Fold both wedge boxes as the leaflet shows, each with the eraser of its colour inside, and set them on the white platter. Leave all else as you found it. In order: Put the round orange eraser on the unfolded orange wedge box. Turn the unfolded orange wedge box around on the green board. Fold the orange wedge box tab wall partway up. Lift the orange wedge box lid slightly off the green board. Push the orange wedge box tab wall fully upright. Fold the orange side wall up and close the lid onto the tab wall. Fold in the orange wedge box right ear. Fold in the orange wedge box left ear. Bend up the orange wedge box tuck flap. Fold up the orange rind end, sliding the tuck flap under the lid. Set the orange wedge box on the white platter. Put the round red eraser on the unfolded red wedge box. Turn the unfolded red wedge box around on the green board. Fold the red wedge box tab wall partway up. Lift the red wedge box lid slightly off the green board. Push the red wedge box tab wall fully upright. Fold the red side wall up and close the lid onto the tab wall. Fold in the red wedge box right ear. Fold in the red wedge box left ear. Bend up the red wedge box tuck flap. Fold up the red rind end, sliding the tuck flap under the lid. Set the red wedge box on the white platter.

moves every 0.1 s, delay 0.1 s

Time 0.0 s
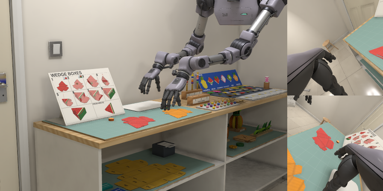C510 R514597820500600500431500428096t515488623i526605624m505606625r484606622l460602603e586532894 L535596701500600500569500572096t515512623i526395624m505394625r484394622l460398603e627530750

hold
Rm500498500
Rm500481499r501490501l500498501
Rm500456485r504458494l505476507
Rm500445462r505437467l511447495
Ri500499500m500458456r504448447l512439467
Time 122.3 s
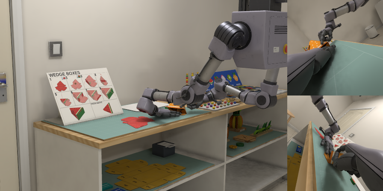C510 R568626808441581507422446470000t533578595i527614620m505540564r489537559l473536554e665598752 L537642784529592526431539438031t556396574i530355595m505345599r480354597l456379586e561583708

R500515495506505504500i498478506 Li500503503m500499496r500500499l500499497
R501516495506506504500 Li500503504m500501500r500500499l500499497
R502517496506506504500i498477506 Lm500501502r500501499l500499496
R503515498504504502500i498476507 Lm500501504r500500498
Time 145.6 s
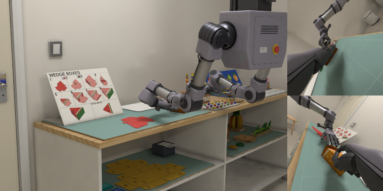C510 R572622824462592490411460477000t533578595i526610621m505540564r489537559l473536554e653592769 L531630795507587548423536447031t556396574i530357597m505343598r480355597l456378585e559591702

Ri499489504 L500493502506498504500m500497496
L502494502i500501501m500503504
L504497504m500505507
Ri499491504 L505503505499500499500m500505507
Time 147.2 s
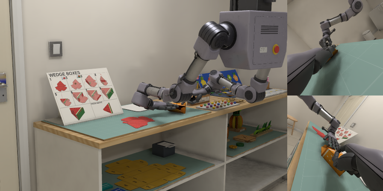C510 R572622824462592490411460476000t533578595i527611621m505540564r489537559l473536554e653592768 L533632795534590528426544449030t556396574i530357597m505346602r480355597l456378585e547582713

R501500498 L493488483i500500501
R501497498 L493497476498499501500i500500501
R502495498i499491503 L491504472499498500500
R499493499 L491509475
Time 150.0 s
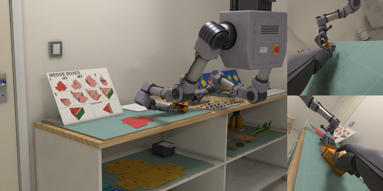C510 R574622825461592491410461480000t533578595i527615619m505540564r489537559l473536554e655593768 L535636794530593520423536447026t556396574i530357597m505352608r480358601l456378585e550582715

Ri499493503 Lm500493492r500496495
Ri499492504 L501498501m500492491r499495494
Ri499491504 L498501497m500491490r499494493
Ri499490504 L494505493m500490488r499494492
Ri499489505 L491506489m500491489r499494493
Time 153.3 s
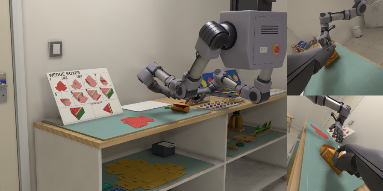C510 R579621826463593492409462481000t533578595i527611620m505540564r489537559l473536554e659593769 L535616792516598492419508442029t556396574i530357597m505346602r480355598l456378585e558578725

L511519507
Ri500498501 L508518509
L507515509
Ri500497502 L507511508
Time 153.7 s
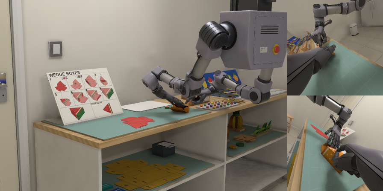C510 R579622826462592492410461481000t533578595i527614619m505540564r489537559l473536554e660593769 L539624795513598488418504443029t556396574i530357597m505346602r480355598l456378585e560577727

L507508507
R499503499i499495503 L507506507
Ri499493503 L506504507i500500501
L504501505
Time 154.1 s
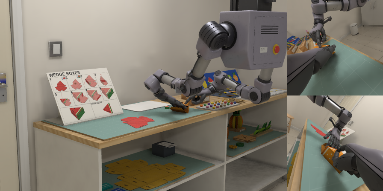C510 R579622826462592492410461481000t533578595i527615620m505540564r489537559l473536554e660593769 L542628798513598488418504443029t556396574i530357597m505347602r480355598l456378585e561576729

L502500503i500499500
Ri499493503 Li500501500
Ri499492503 Li500499498
Lm500498498l500499499
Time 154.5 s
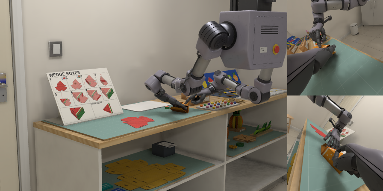C510 R578622826461592492410461482000t533578595i527613620m505540564r489537559l473536554e660593769 L543628799513598488418504443028t556396574i530358599m505348603r480355598l456378586e561575730

Li500497495m500498497
Ri499491503 Li500496494m500498497
Lm500498497
Ri499490503 L502499502i500496494
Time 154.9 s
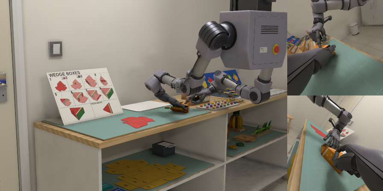C510 R578622826461592492410460482000t533578595i527612621m505540564r489537559l473536554e660593769 L543628799513598488418504443027t556396574i530359600m505348603r480355598l456378585e561575730

L504498504i500496493m500497497
Ri499490503 L505498505i500497493m500497497
R501505499500500497500
Ri499491503 Li500497493m500497496
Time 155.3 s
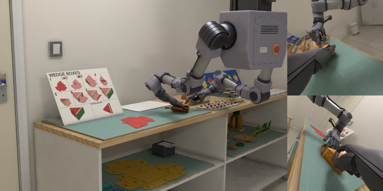C510 R578622827461592492410460482000t533578595i526610621m505540564r489537559l473536554e660593769 L543628800513598488418504443029t556396574i530358598m505347603r480355598l456378585e562575730

Li501495493
Li500497497m500497495
Lm500497496l500500501
Ri499492503 Li500500501
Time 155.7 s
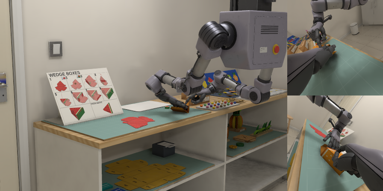C510 R578621827461592492410460482000t533578595i526609621m505540564r489537559l473536554e660593769 L543628800513598488418504443030t556396574i531355592m505347603r480355598l456378585e562575730

hold
Ri499492503 Li500500501l500499499
L500498499
L496496496i500500501
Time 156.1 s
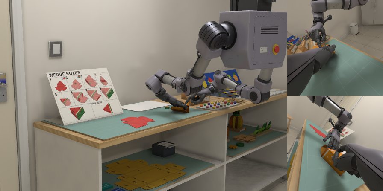C510 R578622827461592492410460482000t533578595i526610621m505540564r489537559l473536554e660593769 L544628800513598488418504443030t556396574i530356594m505346602r480355598l456378585e562575730

R501504498i499492503 L493494492i500500501
R501499497 L491493489i500501502l500499498
R501494496 L493494490l500499499
R501493492 L496497494m500501502
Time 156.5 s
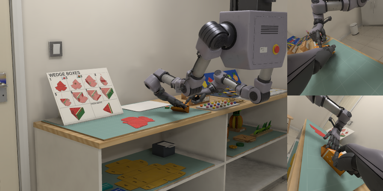C510 R578621827462592492410461482000t533578595i526609622m505540564r489537559l473536554e660593769 L541626798513598488418504443031t556396574i530356595m505344599r480355598l456377585e561576729

R501495490i499494502 Lm500502503
R501499489i500501500 L500501500
R501503491i501506498 L500502500501500500500m500501501
R501506495i500503499 L499504500503500498500m500501500
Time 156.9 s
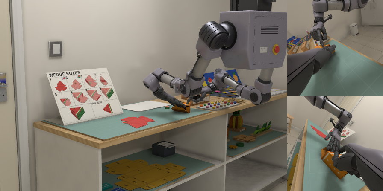C510 R579619823463593492409462482000t533578595i526602625m505540564r489537559l473536554e660594766 L540625796513598488418504443030t556396574i530356596m505346601r480355598l455376584e560577728

R500508499i500502499 L499507499507500496500
R500509500i500502499 L498511499511500494500
R500509499i500503498 L498514499514500493500
R500507499i500502499 L499515500514500492500
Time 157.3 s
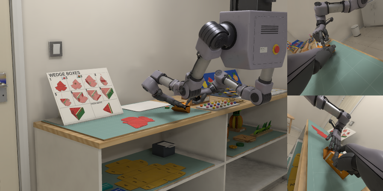C510 R579621822463592492409462482000t533578595i527611621m505540564r489537559l473536554e660594765 L540629797519598500418516444029t556396574i530356596m505347602r480355598l455376584e558580723

L499515500514500492500
Ri500498501 L500514501512500493500
L502515502509500494500
Ri500496501 L504517504506500494500
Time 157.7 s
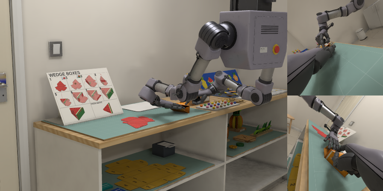C510 R579622822462592492410461482000t533578595i527615619m505540564r489537559l473536554e660594765 L540634798528595516421532449029t556396574i530356596m505347602r480355598l455376584e555582719

L505514506504500495500
Ri499492503 L505508507
Ri499492504 L506503507i500501501
Ri499491504 L508501508
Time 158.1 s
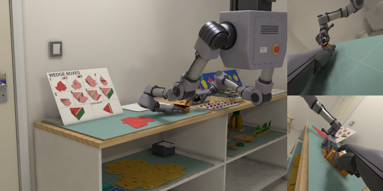C510 R579622822462592492410461482000t533578595i527615619m505540564r489537559l473536554e660594765 L543639800534591522423541451029t556396574i530356596m505347602r480355598l455376584e551579720

L507501508
Ri499493503 L507501508l500501501
R500504498501500499500i499493503 L506501506l500502502
R499505496503501500500i499492503 Ll500501501
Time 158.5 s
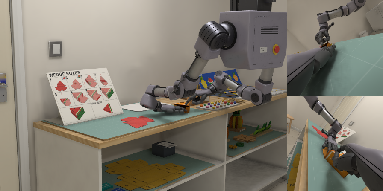C510 R579622822462592492410461482000t533578595i527613620m505540564r489537559l473536554e660594765 L545640804534591523423541451029t556396574i530357597m505347602r480355598l455376584e552578723

R497505493505502502500i499492503 L502500501
R495506491505502502500 L500500499l500501500
R495507491505502502500i499492503 L499499498500500500500
R496507492506503502500 L498499498500500499500t498499500i500499500m500501502
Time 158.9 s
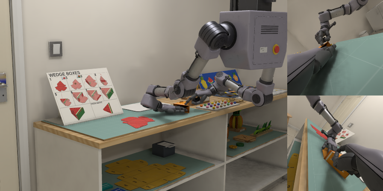C510 R577622820458590497411458482000t533578595i527612621m505540564r489537559l473536554e661596761 L546640804535591523423541451030t557397574i530357597m505347601r480355598l456378585e553577724

R496508492506503503500i499491503 L498500497t497499500m500501502
R496509492505503502500i499490504 L497500496t498499500l500499499
R497508494504502501500 Lt499500500i500499499
Ri499488504 L499501498t501500500i500498497
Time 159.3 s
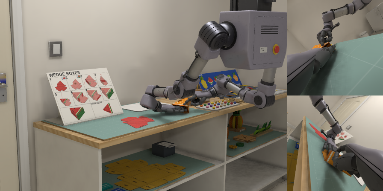C510 R575623818451587505414453483000t533578595i527613620m505540564r489537559l473536554e662597754 L545639803536590523423543452030t555396574i530357598m505345600r480355598l456379586e552578723

R500506499502501498500i499489504 Li500498498
Ri499487504 Lm500503504
Lm500504504l500499500
Lt501500500i500498497
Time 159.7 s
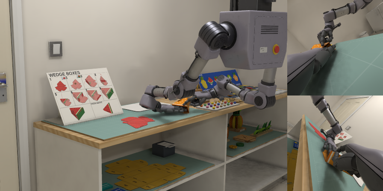C510 R575623817450586508414452483000t533578595i527613620m505540564r489537559l473536554e662597752 L545639803536590523424543452030t556396574i530356597m505344600r480355598l456379585e552578722

Ri499487504 Li500499498
R502506500500500497500i499486504 Li500498497m500505506
Li500500499m500504505
Lt499500500i500501500m500505506
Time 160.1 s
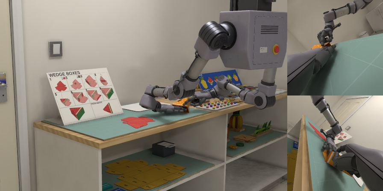C510 R575623817450586508414451483000t533578595i527612621m505540564r489537559l473536554e662597752 L545639803536590523424543452031t557396574i530356595m505345600r480355598l456378586e552578722

Ri499486504
hold
Li500502502m500505506
Ri499486505
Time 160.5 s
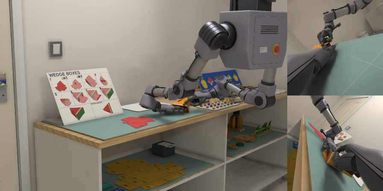C510 R575623817450586508414451483000t533578595i527611621m505540564r489537559l473536554e662597752 L545639803536590523424543452030t556396574i530357596m505346601r480355598l456378586e552578722

hold
Li500499500m500504504
Lm500505505
R501508498501500498500 Li500499500m500504504l500500499
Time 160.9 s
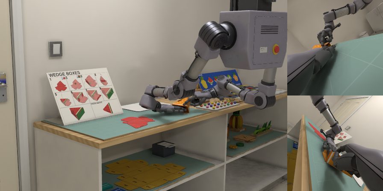C510 R575623817450586508414451483000t533578595i527611621m505540564r489537559l473536554e662597752 L545639803536590524424543452029t556396574i530358598m505346602r480355598l456378586e552578722

R499509496503501499500 L500502499499499500500m500505505
R498511494504502500500 L499502498i500499499l500499498
R497512493505503501500i499486504 L498503497499500500500l500499499
R498512494504503500500i499485504 L498503498l500499499
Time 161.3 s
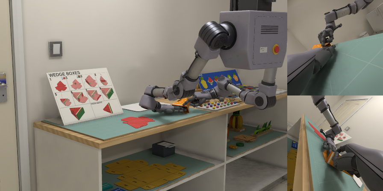C510 R574623816447584511416449483000t533578595i527611621m505540564r489537559l473536554e662598750 L545639802537590524424544452029t556396574i530358598m505346602r480355598l456378585e551578722

L500502500i500499499m500503504l500499499
Ri500495501 Lm500497497l500500501
R500500501501500499500i500504499 Lm500496496
Ri501506498
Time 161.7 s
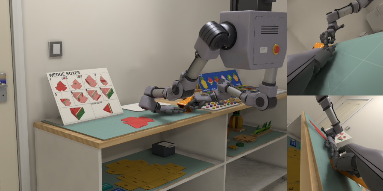C510 R573626815447584515415449483000t533578595i525599625m505540564r489537559l473536554e661598746 L544640802537590523424544452028t556396574i530357597m505350606r480355598l455377584e551578722

Ri501508498
R500498500i501507498
R500492499i501505498
R501486499i500503499
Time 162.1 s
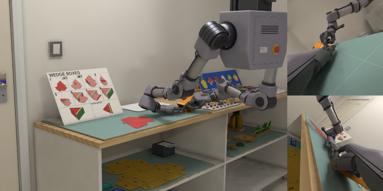C510 R573626815447584515415450483000t533578595i526607622m505540564r489537559l473536554e661598746 L544640802537590523424543452029t556396574i530357597m505347603r480355598l456378585e551578722

R502484499
R502484499 L500499500
R503482500 L500496500
R503479501 L499494499
